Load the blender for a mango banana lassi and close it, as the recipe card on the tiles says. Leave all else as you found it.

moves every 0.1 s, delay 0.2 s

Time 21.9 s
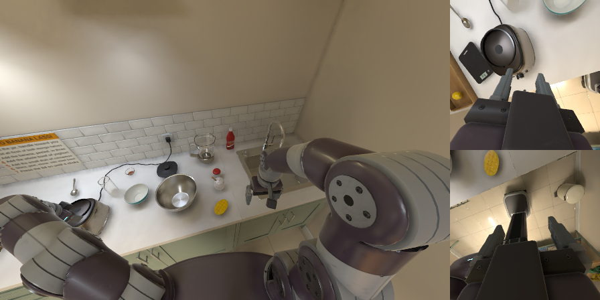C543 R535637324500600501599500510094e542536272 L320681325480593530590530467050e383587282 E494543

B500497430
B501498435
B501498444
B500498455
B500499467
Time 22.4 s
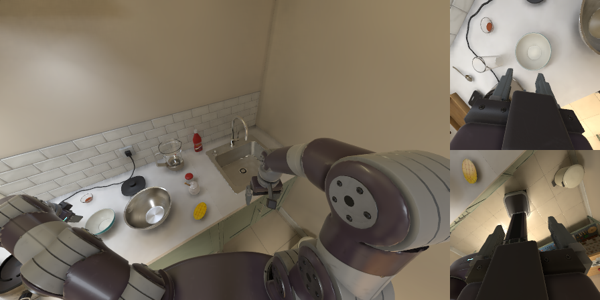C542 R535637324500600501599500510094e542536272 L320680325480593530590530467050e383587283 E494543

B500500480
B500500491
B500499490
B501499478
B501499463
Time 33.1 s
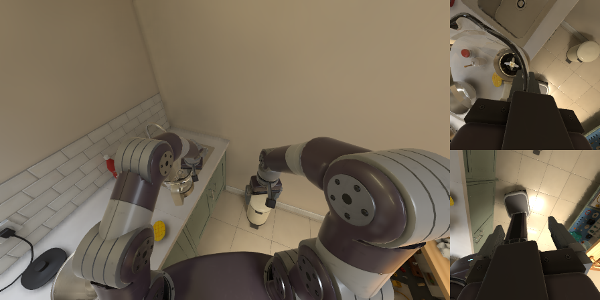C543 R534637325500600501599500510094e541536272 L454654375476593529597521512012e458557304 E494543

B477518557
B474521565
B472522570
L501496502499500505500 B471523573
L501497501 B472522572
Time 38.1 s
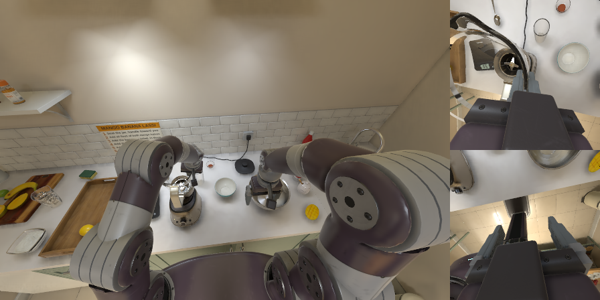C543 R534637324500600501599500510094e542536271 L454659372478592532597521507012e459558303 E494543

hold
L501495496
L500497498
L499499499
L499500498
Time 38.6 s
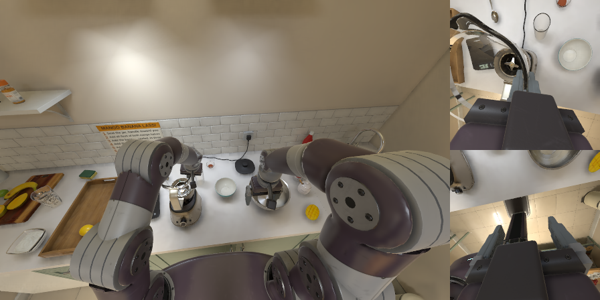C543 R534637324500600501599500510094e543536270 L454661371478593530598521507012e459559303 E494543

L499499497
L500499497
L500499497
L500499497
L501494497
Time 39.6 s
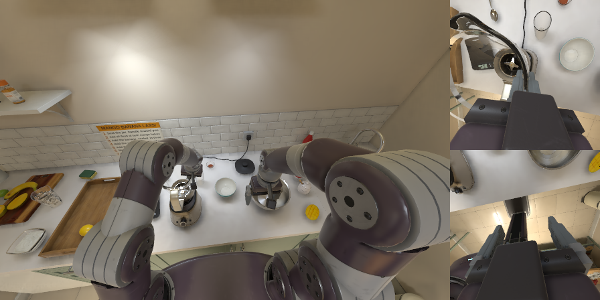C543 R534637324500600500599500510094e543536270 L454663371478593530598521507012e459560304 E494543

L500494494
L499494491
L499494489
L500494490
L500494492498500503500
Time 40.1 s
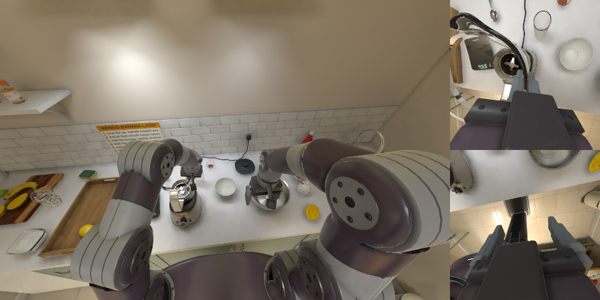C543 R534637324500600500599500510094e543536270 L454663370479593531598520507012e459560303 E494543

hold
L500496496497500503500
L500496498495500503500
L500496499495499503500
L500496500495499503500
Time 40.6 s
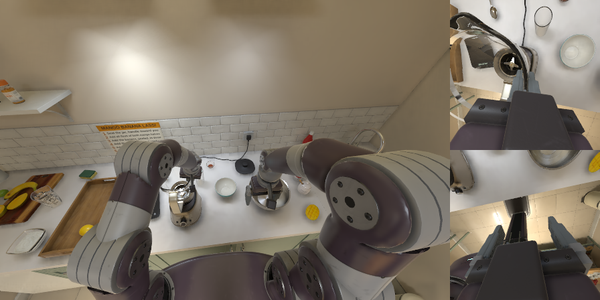C543 R534637324500600500599500510094e543536270 L454663368479593529598520506012e459559303 E494543

L500496500495499503500
L500496500
L500497500498500503500
L499498500498500503500
L499498500
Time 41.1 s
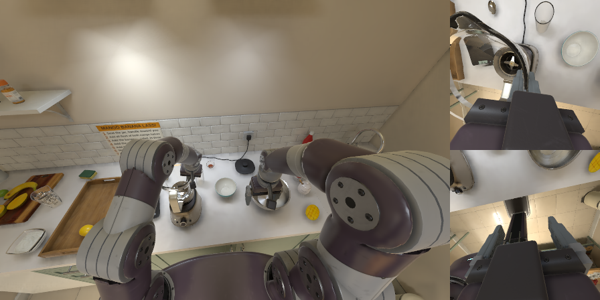C543 R534637324500600501599500510094e543536270 L453664369479595523598520505012e459561306 E494543

L500497499
L500496499
L500496498
hold
hold
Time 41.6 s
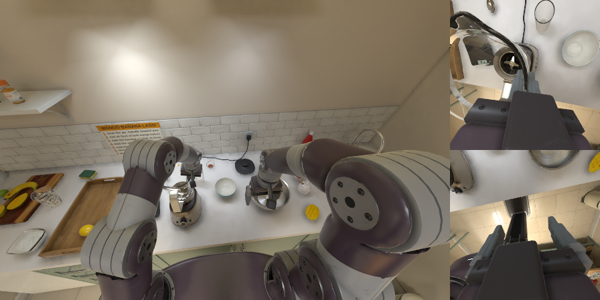C543 R534637324500600501599500510094e543536270 L453666371480596521598520505012e459562308 E494543

hold
L500496498500500502500
L500497498500500501500
L500497498500500501500
L500498498500500501500
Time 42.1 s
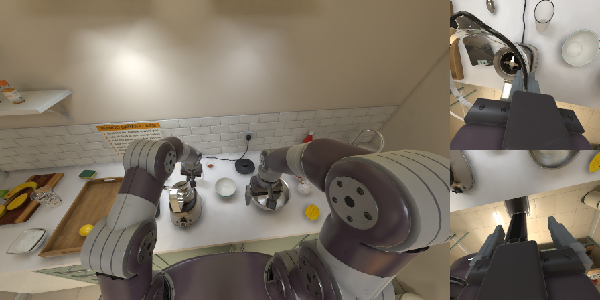C543 R534637324500600501599500510094e543536270 L453666371480596521598519505012e458562308 E494543

L500498498501500500500
L500499498501500500500
hold
hold
hold
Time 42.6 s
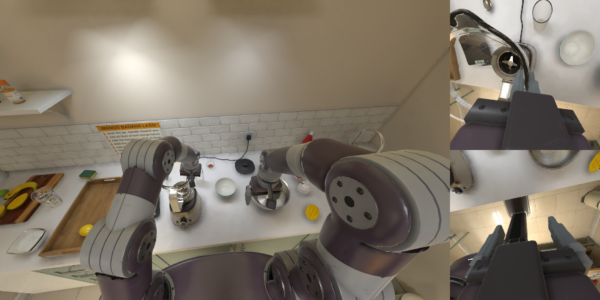C543 R534637324500600501599500510094e543536271 L453666371483596521599516505011e457562308 E494543

hold
hold
L500495498499500504500
hold
hold
hold
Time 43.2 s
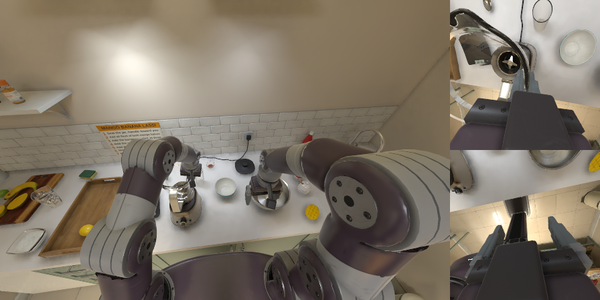C543 R534637324500600500599500510094e543536271 L454666371482596521598517505011e458562308 E494543

hold
L501494497499500504500
hold
hold
hold
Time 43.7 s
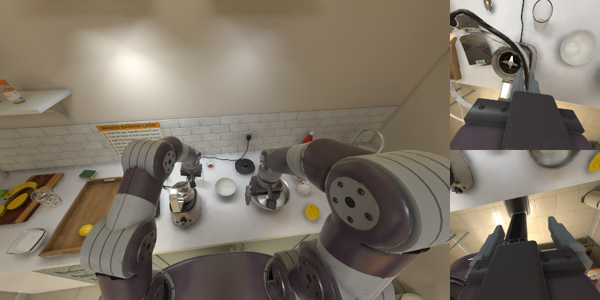C543 R534637324500600501599500510094e543536270 L454666370482596521598518505011e458562308 E494543

L501494497499500504500
hold
hold
hold
R517514506503504500500 L501494497499500503524
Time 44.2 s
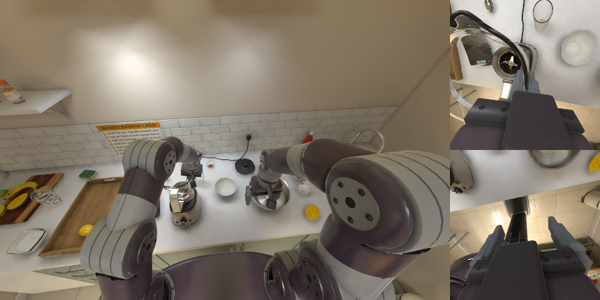C543 R534637324500600501599500510094e543536270 L454666370481596521598519504011e459562308 E494543

R533528514506508500500 L500499498500500499500
R540534516507510500500 L501502497
R540534517508510499500 L500501498500499499500
R539534517508510498500 L501489498506500498500
R538533515508510497500 L501478497512501498500
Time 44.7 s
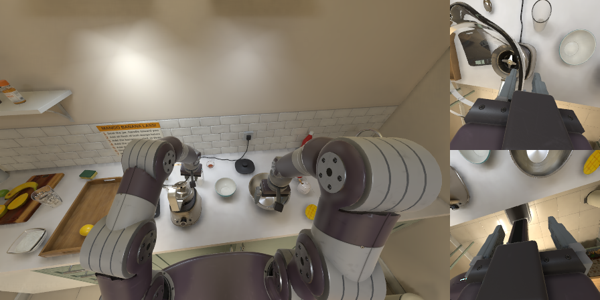C543 R547649331500600508600500498094e544538280 L454665371482596522598517504035e458562309 E494543

R539533513509511496500 L502470494514502499500
R540532512510512496500 L503468493513502500500
R541533512510511496500 L504467494513502501500
R542533512510510496500 L504469495512501501500
R544533512510510495500e533530528 L503477496505500500500e499496484
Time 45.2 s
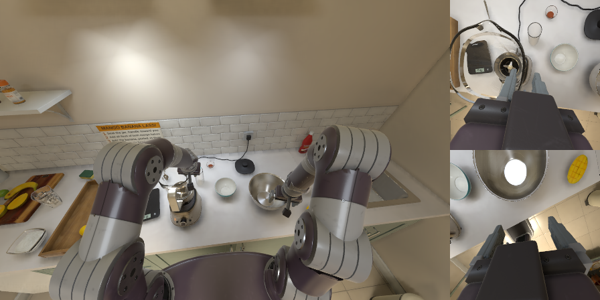C543 R570670341508597523597498476094e557550303 L456650369485588546599514505035e456552292 E494543

R544533511510510495500e519517517 L502487496497499498497e499490497
R543533509510510494500e533536520 L502492496495499494500e500493503
R543534508511509494500e521520514 L501494495496499491496e495490500
R542533507511509494500 L499492497501500489500
R541532505511509494500 L496493499506501489500
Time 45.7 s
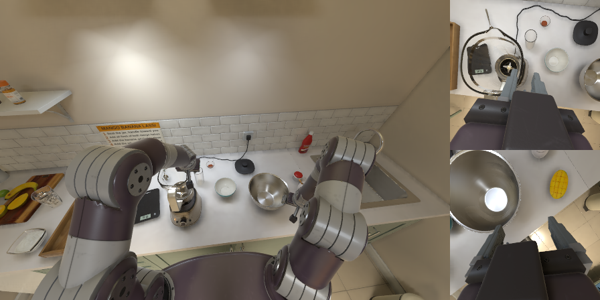C543 R591687346519591536592496460094e571565312 L457643367489588546599509506030e455549287 E494543

R541532504511510494500 L493495501512500491500
R541532504511510494500e533545510 L491499502515499494497
R541532504512509493500 L490501500516500496500
R542533503512509493500 L488501499516501498500
R542532502512509493500 L485499498517502500500
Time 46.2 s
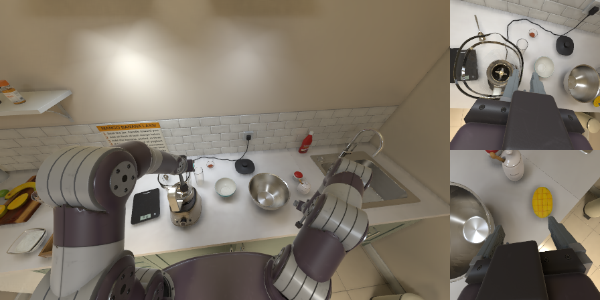C543 R615705350535580548583497444094e588588317 L454641368503579562600492506027e451545284 E494543

R538529501512509493500 L483498496516505500497e491504501
R522517500508506495500 L481497495515508500500e487504505
R507504499 L479496496514510500500e483506507
L478497495511511499500e479507507
L479498494509512498497e476507508
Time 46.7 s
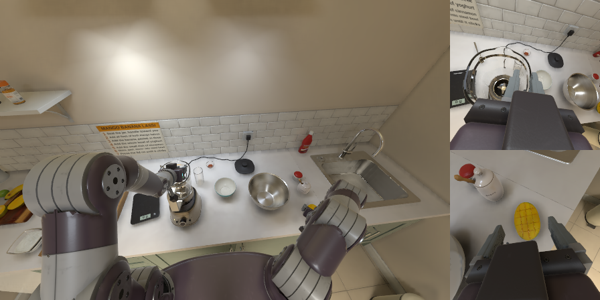C543 R632720352549567556575501434094e597612314 L446640367511557581599491493024e445548283 E494543

L479497493508513498500e474508508
L479495492508513497500e471509506
L477493491509513496500e468511506
L475492489510514496500e466513505
L473490488510514496500e465515503
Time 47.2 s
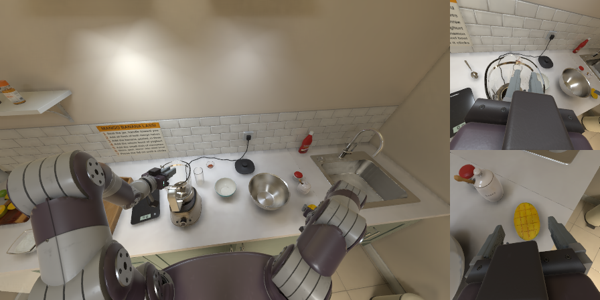C543 R632720352549567556575500434094e598613314 L435638363533542585594490468021e433552286 E494543

L471489487511514496500e465515502
L471489486511515496500
L471489484511515496500
L471488483510515496500
L471488482510515496500
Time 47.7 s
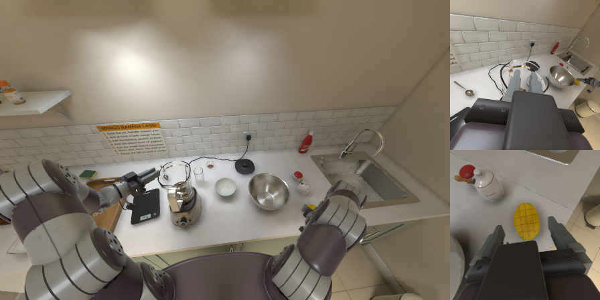C543 R633720352549567556575500434094e598613314 L421633356558522578581492442021e415560288 E494543

L471488482510515496500
L474490483509514497500
L484494489506509498500
hold
hold
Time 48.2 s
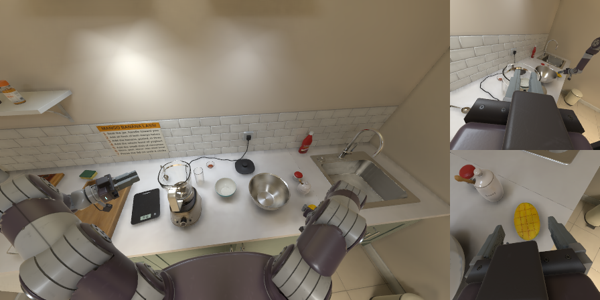C543 R633720352549567556575500434094e599613314 L406627346579505561561499421021e398572287 E494543

hold
hold
L499499499
hold
R499498499 L498499499
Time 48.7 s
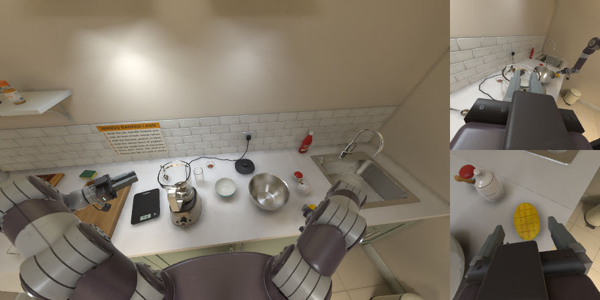C543 R632720352549567556575500434094e598613314 L406627347579505561561500421021e397572287 E494543

hold
hold
hold
R509513508
R517526517
R517528517
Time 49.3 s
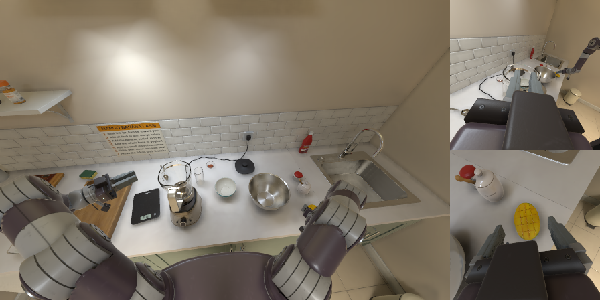C543 R632719352549567556575500434094e598613314 L405627347579505561561500421021e397572287 E494543

R513524512500499500500
R508519506
R504514501
R501507499
hold
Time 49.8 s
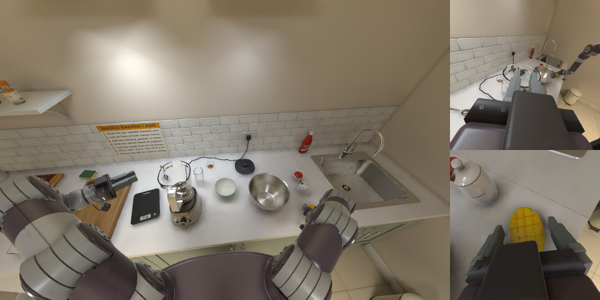C543 R640733359549567556575500434094e599628314 L405627346579505561561500421021e397572287 E494543

hold
hold
R500500499500500500497
hold
R500499499500500500497
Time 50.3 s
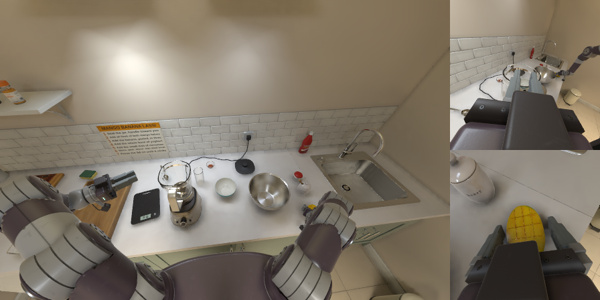C543 R641735360549567556575500434091e599630314 L405627347579505561561500421021e397572287 E494543

hold
R500499499500500500497
hold
R500499499500500500497
hold
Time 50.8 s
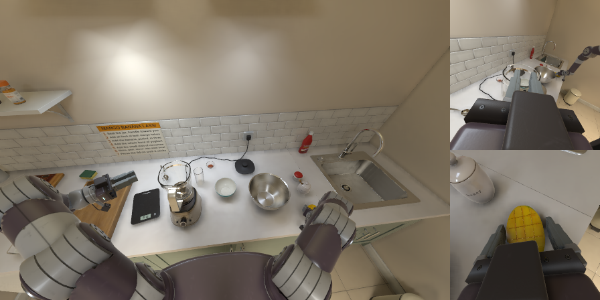C543 R641735360549567556575500434085e599630314 L405627347579505561561500421021e397572287 E494543

R499499499500500500497
hold
R500499499500500500497
hold
R500499499500500500497
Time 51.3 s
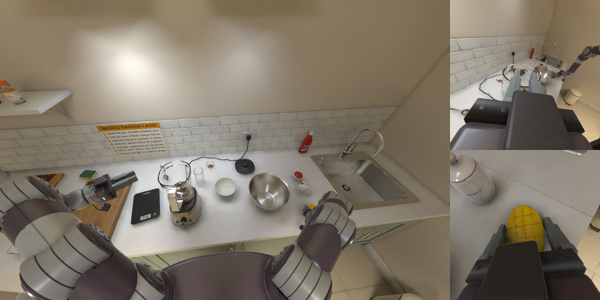C543 R641735360549567556575500434076e599630315 L405627347579505561561500421021e397572287 E494543

hold
R500499499500500500497
hold
hold
R500500499501500500497
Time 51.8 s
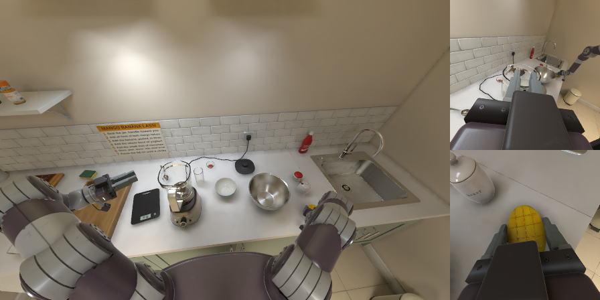C543 R641735360549567556575500434073e599630315 L405627347579505561561500421021e397572287 E494543

hold
R500500499500500500500
hold
R500500499500500500497
hold
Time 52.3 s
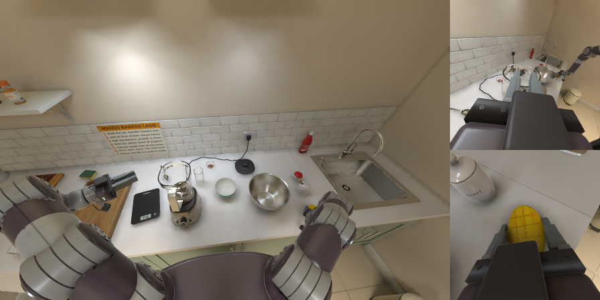C543 R641735360549567556575500434071e599630314 L405627347579505561561500421021e397572287 E494543

R500498499
R500492499
R500483499
R501474500
R501467500
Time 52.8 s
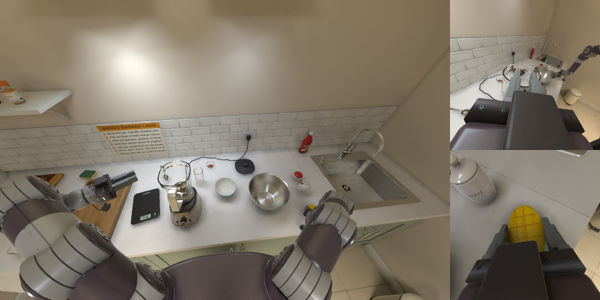C543 R640732359549567556575500434070e599627315 L405627347579505561561500421021e397572287 E494543

R500462500
R500463500
R500477500
R501492499
hold
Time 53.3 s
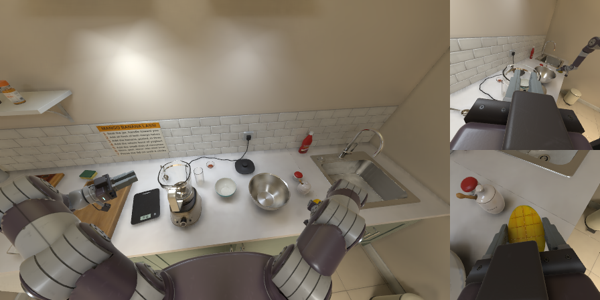C543 R641716360549567556575500434070e599612315 L405627347579505561561500421021e397572287 E494543

hold
R496480501501494495500
R490461503501488491500
R480457506502485490500
R468461509502484490500
